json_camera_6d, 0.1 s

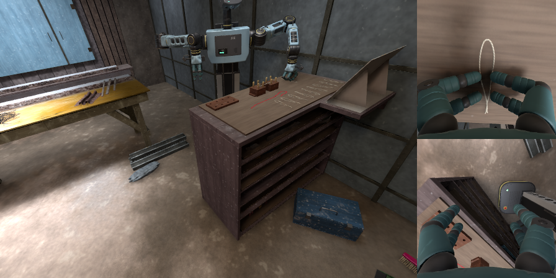R -68 -423 1275, 8 82 57, 4 -57 82, 89, tips 18 -53 131, 19 53 131, -19 53 131, -19 -53 131. L 616 -440 1454, 8 82 57, -79 40 -46, 11, tips 19 13 109, 19 -15 109, -19 -15 109, -19 14 109. Base. Camera 1403, -8 -82 -57
{"right": {"position": [-0.068, -0.423, 1.275], "rotation": [-0.996, 0.047, 0.076, 0.035, -0.574, 0.818], "gripper": 0.089, "thumb": [0.018, -0.053, 0.131], "index": [0.019, 0.053, 0.131], "middle": [-0.019, 0.053, 0.131], "ring": [-0.019, -0.053, 0.131]}, "left": {"position": [0.616, -0.440, 1.454], "rotation": [0.607, 0.412, -0.680, -0.790, 0.404, -0.461], "gripper": 0.011, "thumb": [0.019, 0.013, 0.109], "index": [0.019, -0.015, 0.109], "middle": [-0.019, -0.015, 0.109], "ring": [-0.019, 0.014, 0.109]}, "base": [0.000, 0.000, 0.000]}

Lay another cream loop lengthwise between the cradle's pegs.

{"right": {"position": [-0.068, -0.424, 1.275], "rotation": [-0.996, 0.046, 0.076, 0.035, -0.575, 0.818], "gripper": 0.090, "thumb": [0.018, -0.053, 0.131], "index": [0.019, 0.053, 0.131], "middle": [-0.019, 0.053, 0.131], "ring": [-0.019, -0.053, 0.131]}, "left": {"position": [0.617, -0.438, 1.455], "rotation": [0.607, 0.413, -0.679, -0.790, 0.403, -0.461], "gripper": 0.002, "thumb": [0.019, 0.008, 0.109], "index": [0.019, -0.010, 0.109], "middle": [-0.019, -0.010, 0.109], "ring": [-0.019, 0.009, 0.109]}, "base": [0.000, 0.000, 0.000]}
